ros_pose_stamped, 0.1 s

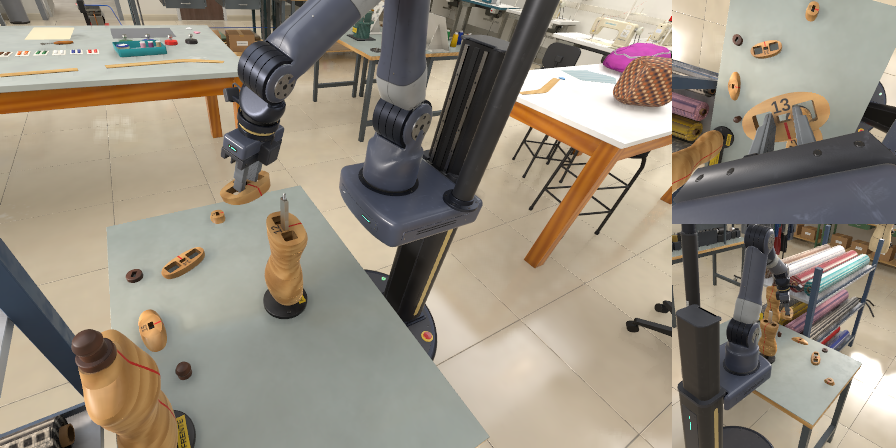R 452 44 1068, 17 -21 -96, -83 -56 -2, 27. Base. Camera 576 607 1448, -40 -65 -65, -89 45 9
pose: {position: {x: 0.4523, y: 0.0441, z: 1.0676}, orientation: {x: 0.875, y: -0.464, z: 0.126, w: 0.053}}
gripper: {position: 0.0268}
base: {forward: 0.0000, left: 0.0000, turn_left: 0.000}

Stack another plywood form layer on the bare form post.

pose: {position: {x: 0.4490, y: 0.0543, z: 1.0836}, orientation: {x: 0.910, y: -0.390, z: 0.135, w: 0.041}}
gripper: {position: 0.0000}
base: {forward: 0.0000, left: -0.0002, turn_left: 0.000}
